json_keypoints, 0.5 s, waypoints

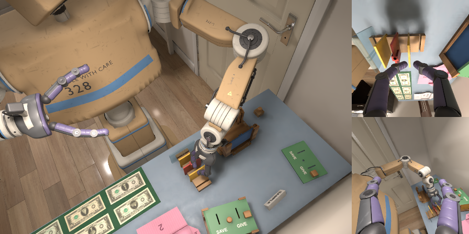R 280 -31 1349, 15 98 -14, 89 -20 -41, 126, tips 0 -74 146, 0 74 147. L 391 147 896, 1 -31 -95, 100 2 0, 12, tips 0 15 146, 0 -14 147. Base. Camera 656 15 1770, -49 17 -86, 50 86 -11
{"right": {"points": [261.8, -148.3, 1365.8, 214.7, -16.6, 1378.7, 345.2, -45.2, 1319.4], "thumb": [0.0, -74.4, 146.1], "index": [0.0, 73.6, 146.7]}, "left": {"points": [389.5, 184.2, 1010.3, 406.7, 147.8, 896.1, 374.9, 147.0, 896.0], "thumb": [0.0, 14.6, 145.9], "index": [0.0, -13.8, 146.6]}, "base": [0.0, 0.0, 0.000]}

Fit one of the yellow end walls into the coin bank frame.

{"right": {"points": [261.8, -148.4, 1365.9, 214.7, -16.7, 1378.6, 345.2, -45.3, 1319.5]}, "left": {"points": [387.3, 185.6, 982.9, 404.7, 149.3, 868.7, 372.6, 148.5, 868.6], "thumb": [0.0, 15.0, 146.5], "index": [0.0, -14.2, 146.7]}}
